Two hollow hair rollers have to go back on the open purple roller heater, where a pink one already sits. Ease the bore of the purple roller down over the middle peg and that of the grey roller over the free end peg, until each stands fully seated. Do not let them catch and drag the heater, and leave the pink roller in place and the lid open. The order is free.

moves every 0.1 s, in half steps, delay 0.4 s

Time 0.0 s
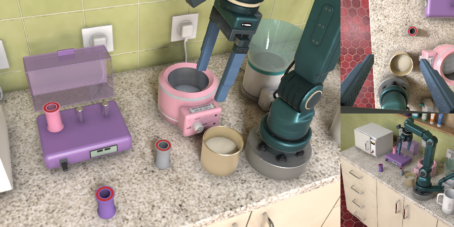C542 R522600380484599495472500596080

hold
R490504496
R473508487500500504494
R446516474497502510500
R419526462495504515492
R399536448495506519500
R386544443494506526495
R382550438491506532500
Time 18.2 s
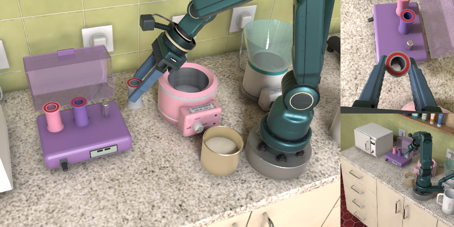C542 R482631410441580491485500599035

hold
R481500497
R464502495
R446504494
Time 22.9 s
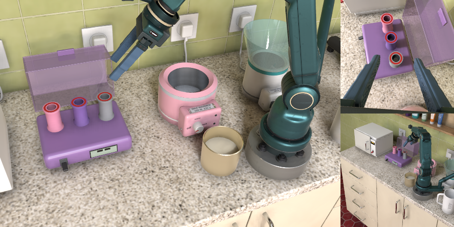C542 R474618414440580495492500600059

done
